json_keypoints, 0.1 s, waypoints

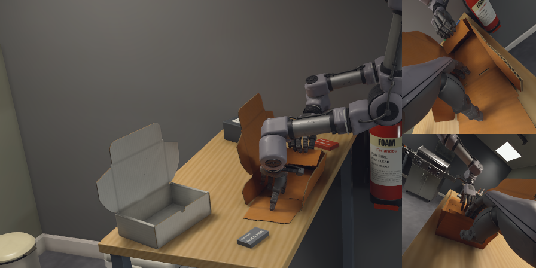R 330 -129 917, 7 53 -85, 32 79 52, 36, tips 15 23 124, 23 72 125, 5 75 126, -13 75 121, -33 73 110. L 405 119 866, 19 -3 -98, 6 100 -2, 93, tips 13 8 124, 26 -101 124, 5 -98 125, -16 -100 122, -38 -96 106. Base. Camera 166 1708 1665, 26 -91 -34, -97 -23 -11
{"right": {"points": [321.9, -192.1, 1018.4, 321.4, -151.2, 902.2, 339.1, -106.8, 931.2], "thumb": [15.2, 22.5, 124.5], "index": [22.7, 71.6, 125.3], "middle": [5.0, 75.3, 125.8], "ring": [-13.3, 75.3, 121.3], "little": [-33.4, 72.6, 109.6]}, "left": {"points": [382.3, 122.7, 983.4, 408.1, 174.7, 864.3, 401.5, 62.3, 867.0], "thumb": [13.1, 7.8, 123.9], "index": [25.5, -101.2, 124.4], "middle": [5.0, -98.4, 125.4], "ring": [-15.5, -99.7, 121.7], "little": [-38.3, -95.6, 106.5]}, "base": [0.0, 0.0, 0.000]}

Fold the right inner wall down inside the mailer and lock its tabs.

{"right": {"points": [319.7, -193.0, 1005.5, 319.6, -148.2, 892.3, 333.0, -115.3, 912.7], "thumb": [15.3, 22.6, 124.5], "index": [22.6, 70.5, 124.3], "middle": [5.0, 67.2, 125.0], "ring": [-13.3, 71.3, 122.2], "little": [-33.2, 72.9, 109.6]}, "left": {"points": [376.1, 120.7, 969.2, 401.2, 166.3, 850.8, 395.9, 69.7, 852.0], "thumb": [15.1, 3.7, 124.7], "index": [25.5, -98.2, 125.2], "middle": [5.0, -97.9, 125.4], "ring": [-15.8, -99.8, 121.7], "little": [-38.3, -96.9, 105.4]}, "base": [-0.3, 0.0, 0.000]}
